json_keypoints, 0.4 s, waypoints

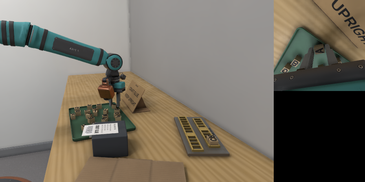R 703 -2 848, 0 0 -100, 70 -71 0, 32. Base. Camera 376 -931 1191, 43 86 -27, 89 -45 -2
{"arm": {"points": [703.3, -1.8, 967.8, 685.0, 16.7, 847.8, 721.5, -20.5, 847.8]}, "base": [0.0, 0.0, 0.000]}

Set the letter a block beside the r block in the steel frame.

{"arm": {"points": [703.6, -2.8, 980.4, 696.9, 4.7, 860.4, 710.8, -9.7, 860.4]}, "base": [-0.2, 0.1, 0.000]}
